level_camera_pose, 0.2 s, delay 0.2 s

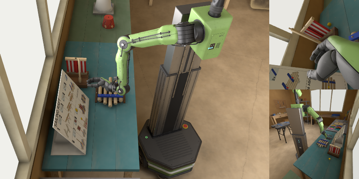R -170 1331 1298, -97 6 -22, -19 31 93, 28, tips 15 25 124, 24 68 125, 6 69 126, -10 41 66. Base. Camera 1482, 6 72 69, 100 -8 0
R457833574403506478481531593028t500500500i500500500m500500500r500500500 B500500500

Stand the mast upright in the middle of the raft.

R452840597402517491492509599029t500499500
